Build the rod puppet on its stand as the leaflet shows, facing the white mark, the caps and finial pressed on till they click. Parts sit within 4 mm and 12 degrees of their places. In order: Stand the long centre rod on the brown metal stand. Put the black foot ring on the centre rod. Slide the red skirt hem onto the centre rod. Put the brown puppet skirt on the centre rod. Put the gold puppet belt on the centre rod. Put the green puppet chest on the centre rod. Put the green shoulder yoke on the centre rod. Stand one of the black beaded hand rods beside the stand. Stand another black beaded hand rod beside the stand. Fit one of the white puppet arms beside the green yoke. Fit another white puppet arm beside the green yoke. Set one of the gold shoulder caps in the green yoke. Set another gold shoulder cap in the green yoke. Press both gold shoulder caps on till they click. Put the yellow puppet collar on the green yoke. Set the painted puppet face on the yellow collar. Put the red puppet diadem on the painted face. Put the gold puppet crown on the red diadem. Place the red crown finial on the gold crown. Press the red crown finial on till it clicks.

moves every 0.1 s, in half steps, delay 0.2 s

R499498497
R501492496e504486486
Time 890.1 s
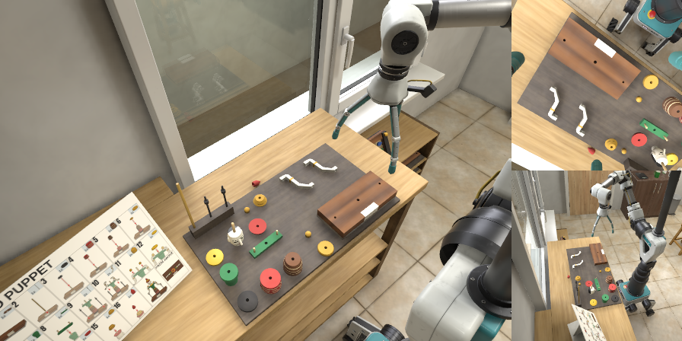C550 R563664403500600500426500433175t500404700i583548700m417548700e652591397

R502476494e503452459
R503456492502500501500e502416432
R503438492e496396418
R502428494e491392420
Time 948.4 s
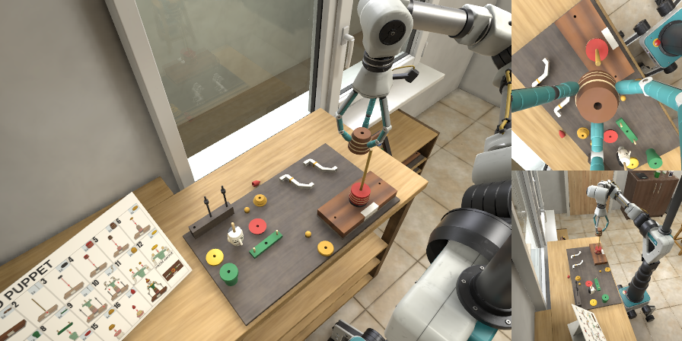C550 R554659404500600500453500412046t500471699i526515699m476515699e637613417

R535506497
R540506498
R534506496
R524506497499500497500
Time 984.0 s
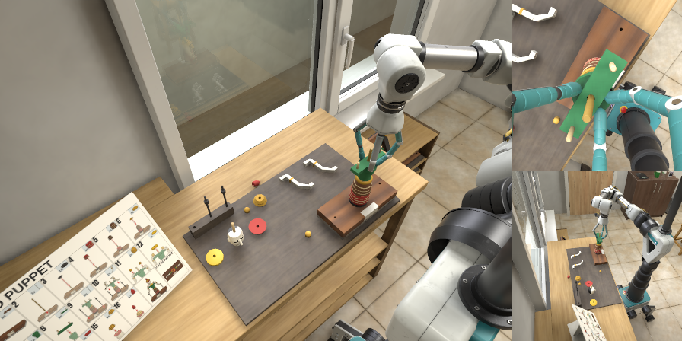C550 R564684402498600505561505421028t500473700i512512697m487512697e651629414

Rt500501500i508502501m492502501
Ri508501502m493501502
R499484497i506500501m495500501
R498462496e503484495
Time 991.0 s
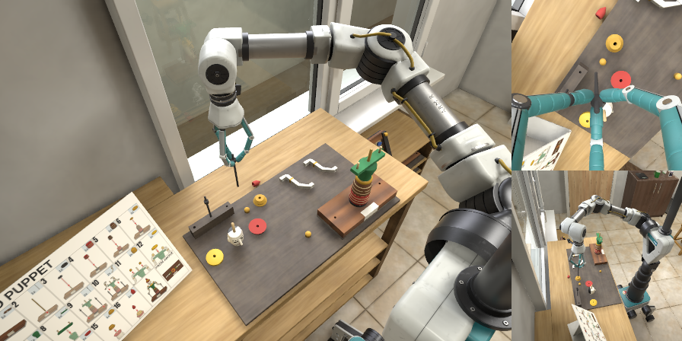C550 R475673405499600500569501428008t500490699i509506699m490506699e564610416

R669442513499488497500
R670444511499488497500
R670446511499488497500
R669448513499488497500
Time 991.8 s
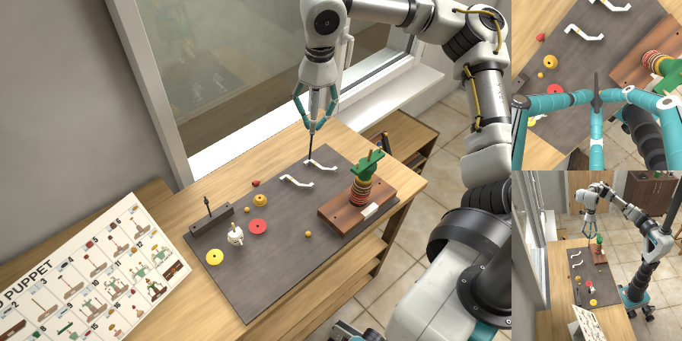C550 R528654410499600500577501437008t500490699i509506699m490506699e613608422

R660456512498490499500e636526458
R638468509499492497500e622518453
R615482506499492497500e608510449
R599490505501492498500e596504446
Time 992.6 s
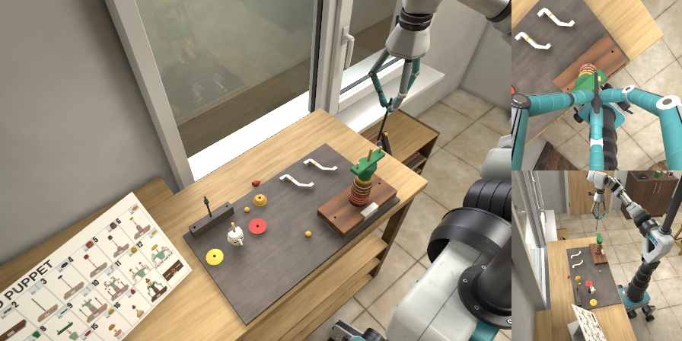C550 R575646415499600500583501445008t500490699i509506699m490506699e656616408

R517662499i484489492
R504664498
R501650496
R502632494
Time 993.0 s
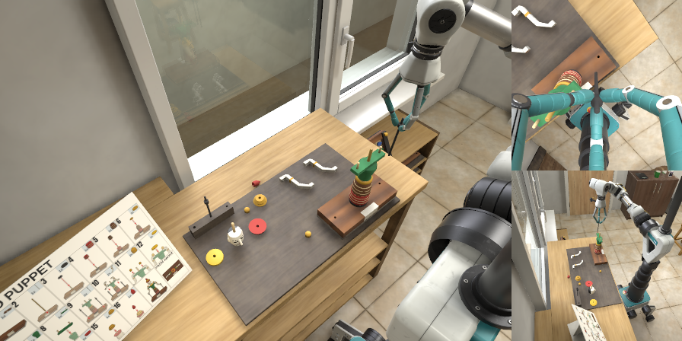C550 R583669415499600500584501445008t500490699i509505699m490505699e664633405

R501608496
R501582496
R499554497
R501528496500500500500
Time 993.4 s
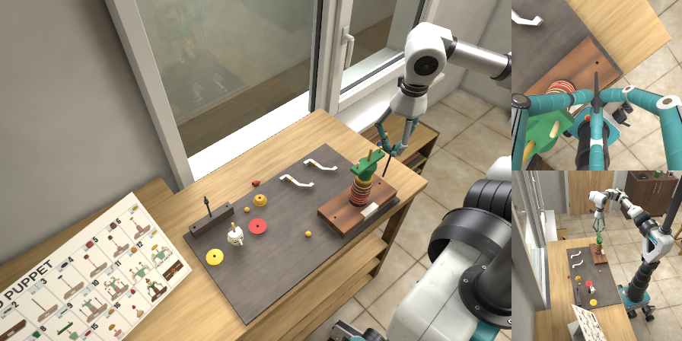C550 R583690415499600500584501445008t500490699i509505699m490505699e668641402

hold
hold
hold
hold
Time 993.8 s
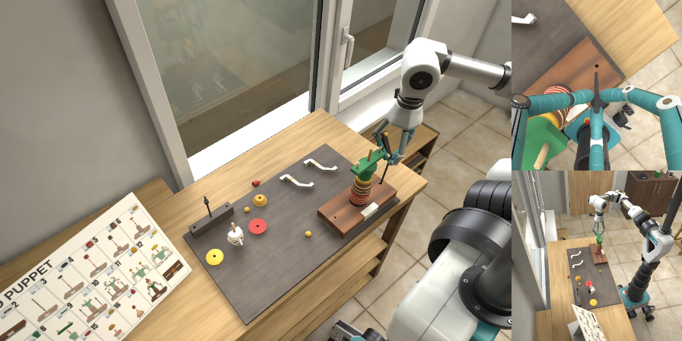C550 R583695415499600500584500445008t500490699i509505699m490505699e668643402

R499498502
R498498506498500499500
R500500512
R500502512
R501502513497500501500
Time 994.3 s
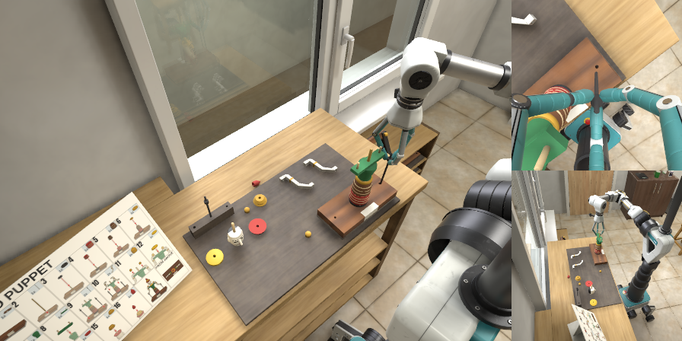C550 R583695416500600499584500445008t500490699i509505699m490505699e668642402

R501502513496500499500
R501502510
R499504504
R500506500
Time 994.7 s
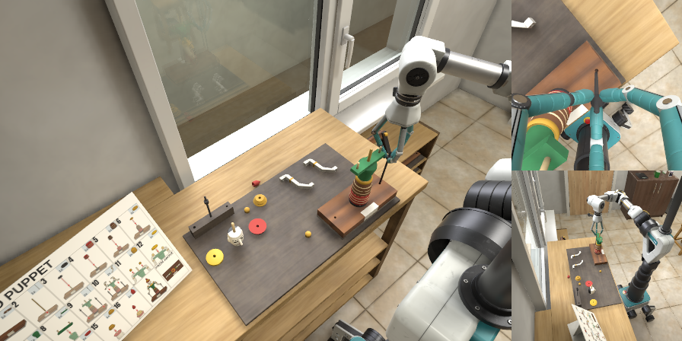C550 R583696419500600497584499445008t500490699i509505699m490505699e668642402

R499508497
R499512497
R499512497
R499514497
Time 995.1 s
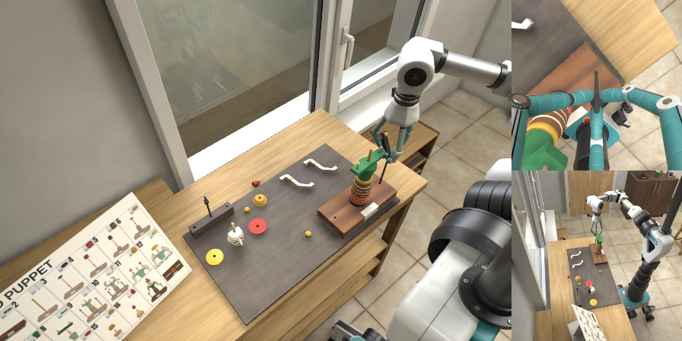C550 R583698419500600497584498445008t500490699i509505699m490505699e668642402

R499512497
R499514497
R499512497
R499514497
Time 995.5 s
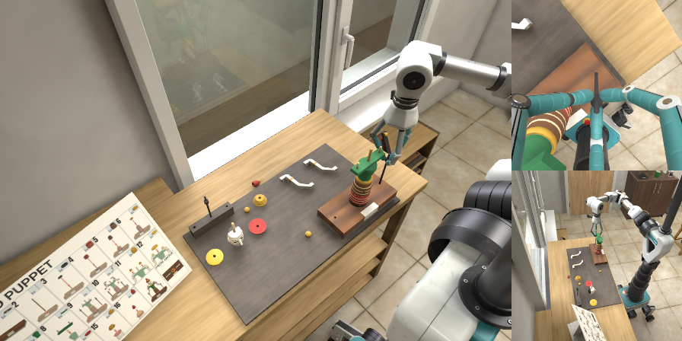C550 R583700419500600497584498445008t500490699i509505699m490505699e668643402

R499512497t500511496m518490492
R499514497
R499512497
R499512497
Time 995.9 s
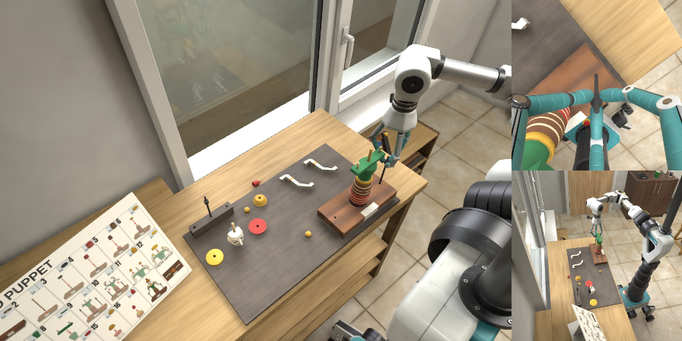C550 R583703419500600497584498445008t500489699i509505699m490505699e669643402

R499508497
hold
hold
hold
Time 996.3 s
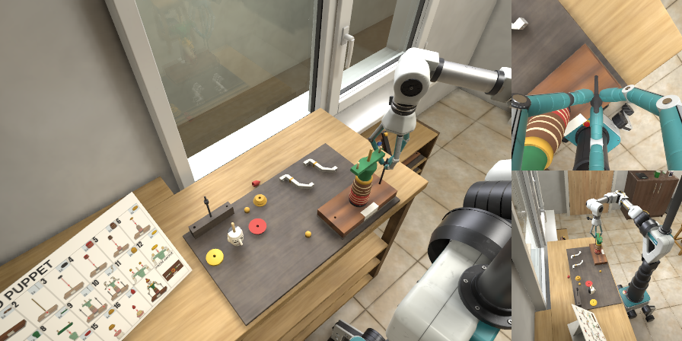C550 R583705419500600497584498445008t500489699i509505699m490505699e669644401

Rt500509497i486492494m514492494
Rt500504499i495497498m505497498
Rt500499500i501500500m499500500
Rt500499500i501500500m499501500
Rt500498500i501501500m499501500
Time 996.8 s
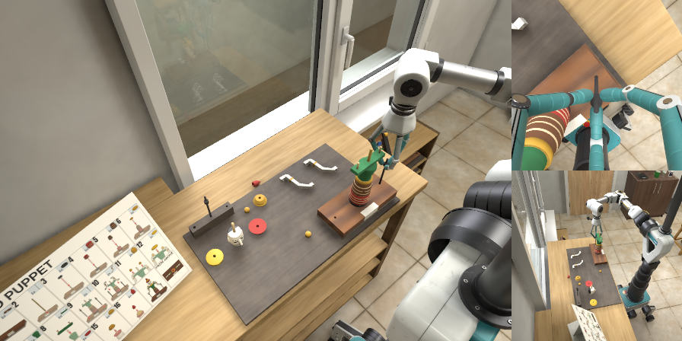C550 R583705419500600497584498445011t500488699i510506699m489506699e669644401

Rt500498500i502501500m499501500
Rm499501500
Ri502501500m499501500
Rt500499500i502501500m499501500
Rm499501500
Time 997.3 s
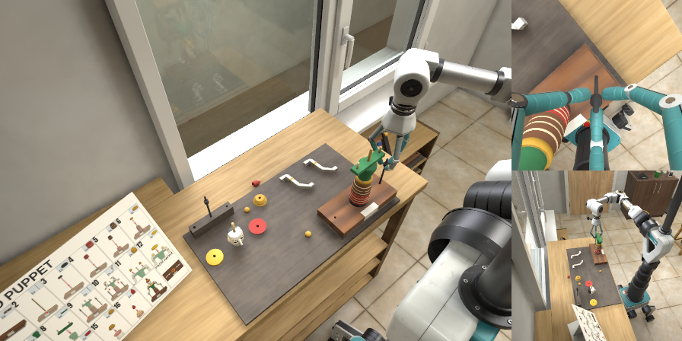C550 R583705419500600497584498445015t500485699i512507699m488507699e669644401

R499494497t500499500i501501500
R499476497m499500500
R498452496
R496418495
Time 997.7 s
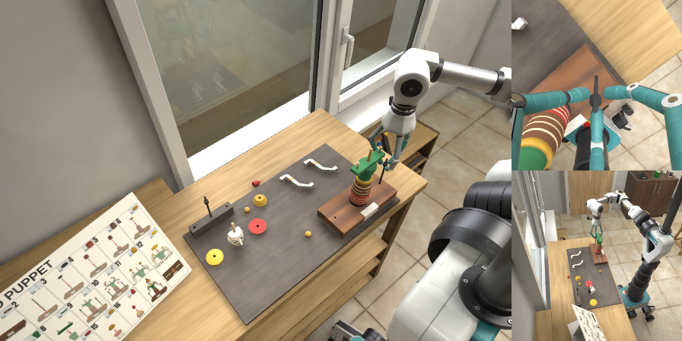C550 R583705419500600497584498445018t500484699i514508699m487508699e669644401

R492388495
R476362494
R456350490
R420362483501502498500
